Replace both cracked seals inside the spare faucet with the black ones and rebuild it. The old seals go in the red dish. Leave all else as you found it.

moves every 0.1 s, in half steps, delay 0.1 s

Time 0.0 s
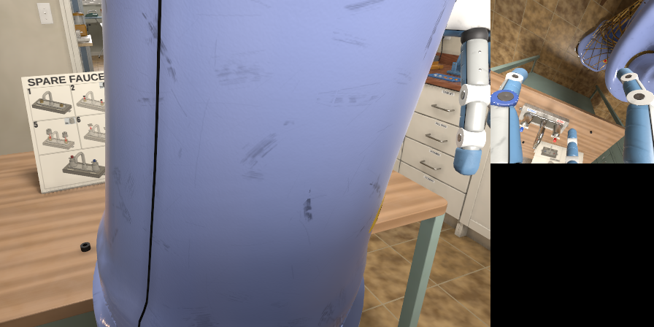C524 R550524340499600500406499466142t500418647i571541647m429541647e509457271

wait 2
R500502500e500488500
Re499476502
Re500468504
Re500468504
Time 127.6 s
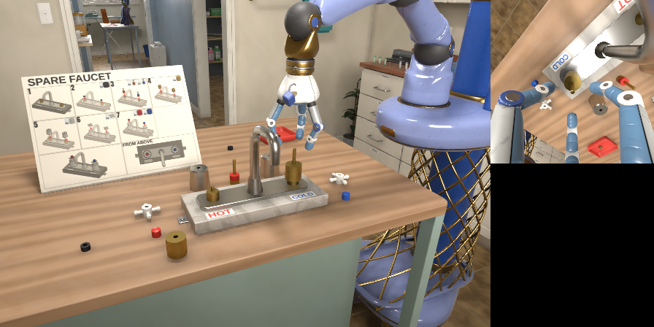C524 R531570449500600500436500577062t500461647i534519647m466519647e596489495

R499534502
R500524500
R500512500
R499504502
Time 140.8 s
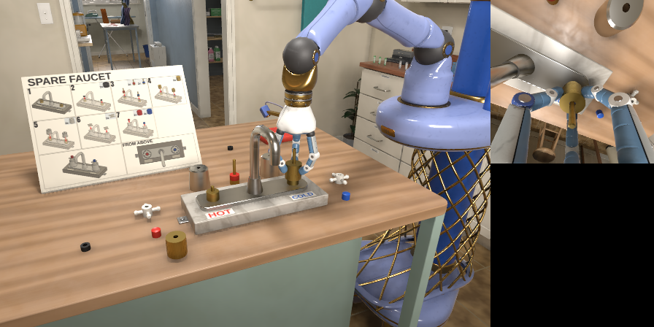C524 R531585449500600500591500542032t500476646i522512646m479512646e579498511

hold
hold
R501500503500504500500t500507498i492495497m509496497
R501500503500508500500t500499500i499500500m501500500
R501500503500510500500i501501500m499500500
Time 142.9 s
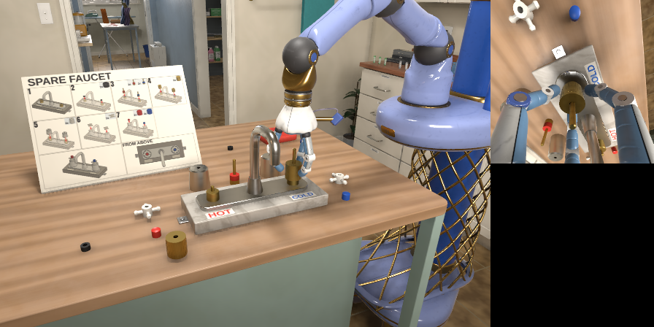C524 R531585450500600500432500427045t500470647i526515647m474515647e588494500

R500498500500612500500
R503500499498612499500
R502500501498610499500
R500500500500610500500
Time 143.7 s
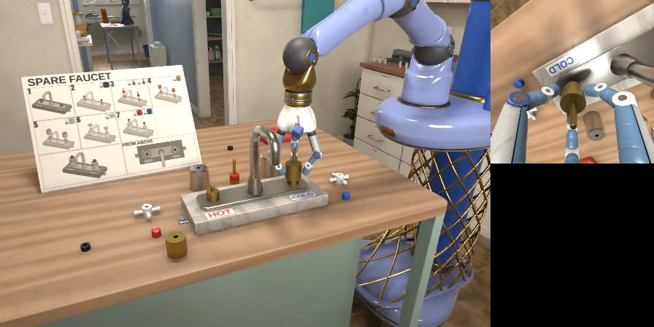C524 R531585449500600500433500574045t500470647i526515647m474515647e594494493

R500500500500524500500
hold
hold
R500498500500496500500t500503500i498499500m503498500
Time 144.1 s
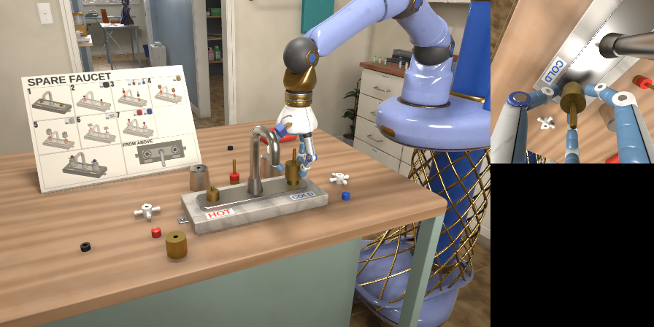C524 R531585449499600500448500586045t500470647i526515647m474515647e595495493

Rt500506500i496498500m505497500
R500500500500494500500i496498500
R500500500t500506500i496498500m505497500
R500500500500496500500t500506500i496498500m501500500
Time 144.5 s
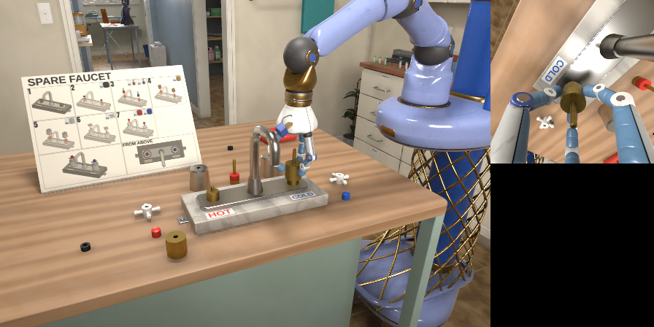C524 R531585449500600500445500584036t500475647i524514647m477513647e595495493

R500500500500488500500t500503498i496498498m505498498
R499500502500450500500t500508496i490494495m511494495
R499500502501412498500t500512494i484490492m518490491
R497498501500392500500t500511495i486490493m517492492
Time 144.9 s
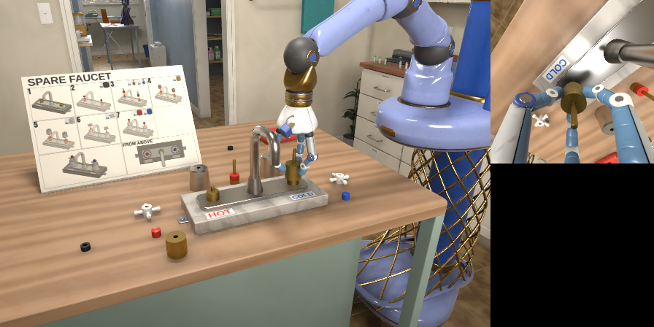C524 R531585449500600500426500567033t500477646i522513646m478511647e593494494

R498498499500388500500t500512495i485490493m518492492
R500498500502388501500m519493492
R498498499502388501500i486490493
R498498499500388500500m519494492
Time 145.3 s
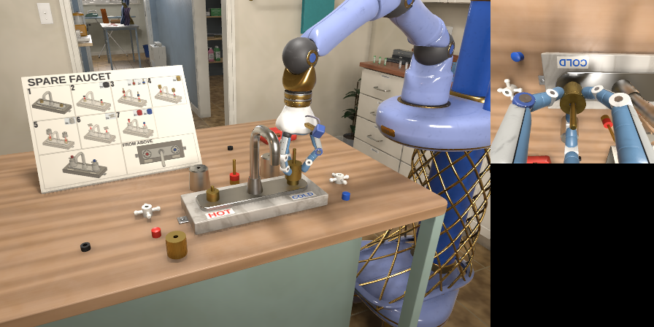C524 R531585449500600500400500492032t500477646i521513646m478511646e590494498

R498498499500388500500
R498498499500388500500
R499498497500388500500
R499498497500388500500
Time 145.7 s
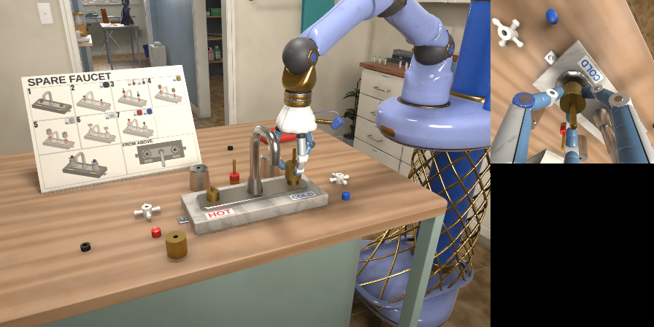C524 R531585450500600500439500421032t500477646i521512646m478511646e587494501

R501498498500388500500
R501498498500388500500
R501498498502388501500
R501498498502388501500
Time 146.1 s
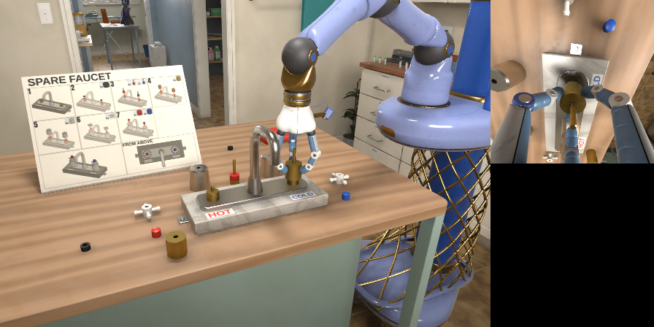C524 R531585449500600500517500402032t500477646i521512646m479511646e584495505

R501500498500390500500
R500500500500388500500
R502500501500388500500
R502500501500388500500
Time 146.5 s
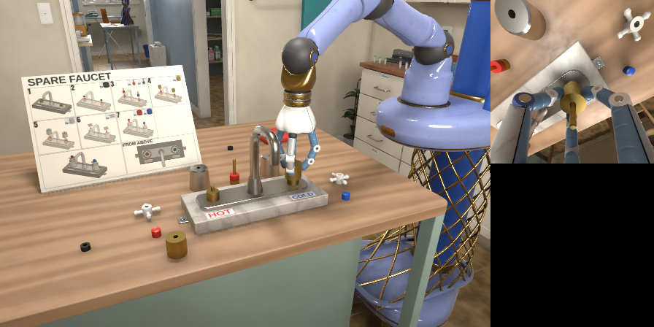C524 R531585449500600500584500446032t500477646i522512646m479511646e581496508

R502500501502388501500
R502500501502388501500
R502500501500396500500
R501500503500434500500
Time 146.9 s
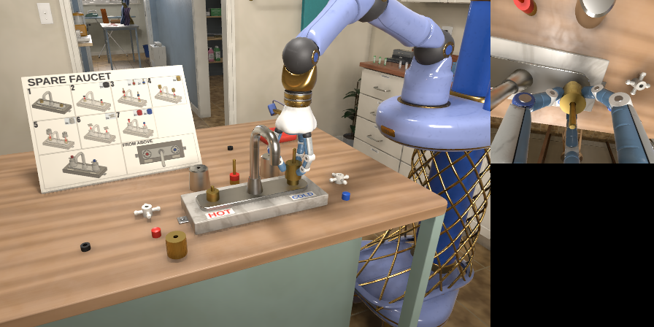C524 R531585449500600500599500515032t500477646i522512646m479511646e580497510

R501500503500476500500
hold
hold
R501500503500506500500t500510496i489493495m514496494
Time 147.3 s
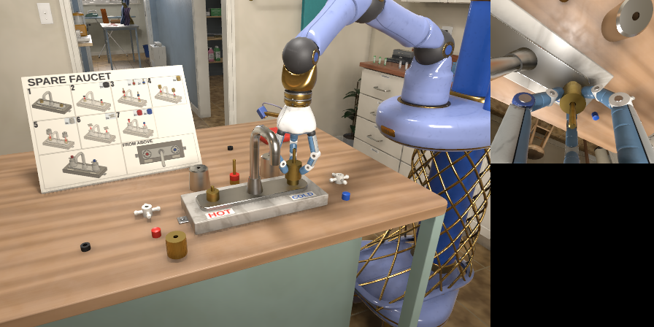C524 R531585449500600500590500544032t500477646i522512646m479511646e579498511

R501500503500510500500t500503499i496498499m505499499
R501500503500510500500t500499500i500501500m499500500
R499500502500518500500t500499500i501501500m499500500
R499500502500552500500t500499500i501501500m498501500
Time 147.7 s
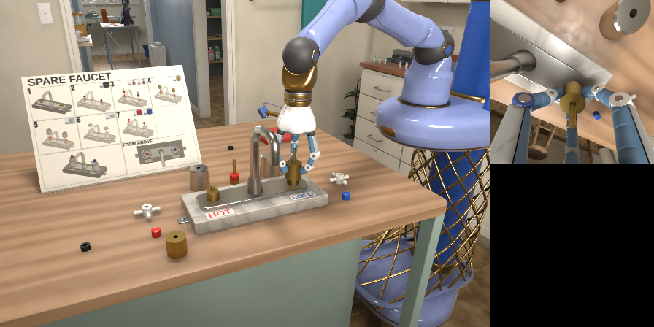C524 R531585449500600500592500539035t500475647i523512646m477512647e579498511

R500500500500590500500t500498500i502502500
R502500501500608500500t500496500i503502500m497501500
R500498500500612500500i502502500
R500498500498612499500i501501500m498502500
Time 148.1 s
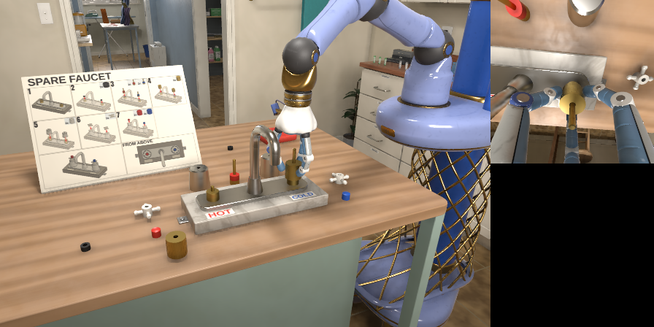C524 R531585449500600500597501475040t500472647i525514646m475513647e581496508

R500500500498612499500t500499500
R500500500500612500500t500499500i501500500
R500498500500612500500
R503498499498610499500
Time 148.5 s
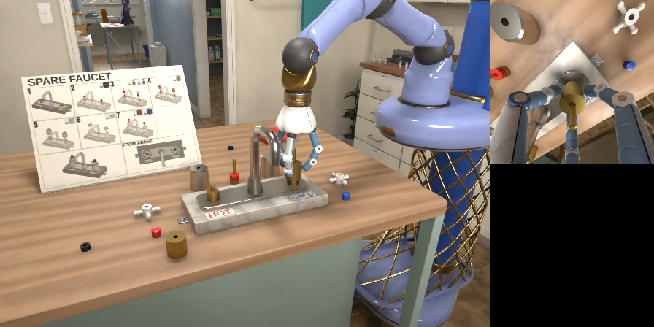C524 R531585449500600500546500411044t500470647i526515646m474515647e584495505

R502500501498610499500i500501500
R499500502500612500500
R500500500500610500500
R501500498498610499500
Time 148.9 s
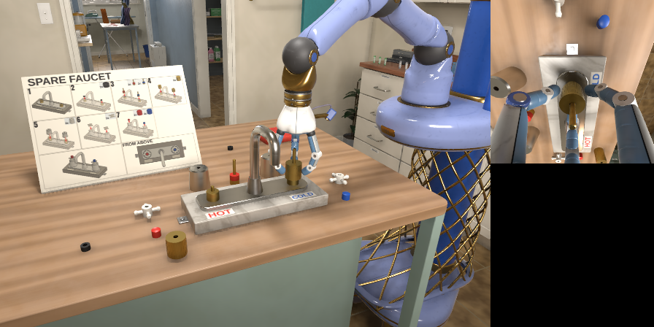C524 R531585449500600500466500406044t500470647i526515646m474515647e587494502

R500500500498612499500
R500498500500612500500
R500498500500610500500
R500500500498610499500
